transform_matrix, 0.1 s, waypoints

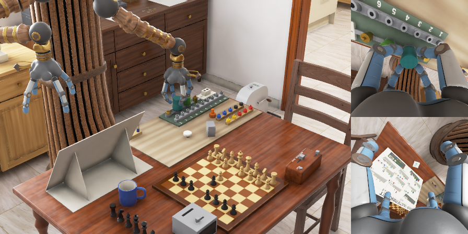R 450 -498 1089, 0 0 -100, 0 100 0, 195, tips 0 -110 179, 109 0 179, 0 109 179, -109 0 179. L 489 196 843, 1 -1 -100, 93 -36 1, 58, tips 0 38 179, 38 0 179, 0 -39 179, -38 0 179. Base. Camera 2087 -1455 2042, -61 62 -49, 72 70 -1
right matrix: -1.000 0.000 -0.002 0.450 0.000 1.000 0.002 -0.498 0.002 0.002 -1.000 1.089; gripper: 0.195; thumb: 0.000 -0.110 0.179; index: 0.109 0.000 0.179; middle: 0.000 0.109 0.179; ring: -0.109 0.000 0.179
left matrix: 0.365 0.931 0.005 0.489 0.931 -0.365 -0.007 0.196 -0.004 0.007 -1.000 0.843; gripper: 0.058; thumb: 0.000 0.038 0.179; index: 0.038 0.000 0.179; middle: 0.000 -0.039 0.179; ring: -0.038 0.000 0.179
base: 0.000 0.000 0.000

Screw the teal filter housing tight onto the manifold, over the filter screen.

right matrix: -1.000 0.000 -0.001 0.450 0.000 1.000 0.001 -0.499 0.001 0.001 -1.000 1.089
left matrix: -0.290 0.957 0.002 0.489 0.957 0.290 -0.001 0.196 -0.002 0.002 -1.000 0.843; gripper: 0.059; thumb: 0.000 0.039 0.178; index: 0.039 -0.001 0.179; middle: 0.000 -0.040 0.179; ring: -0.038 0.001 0.179
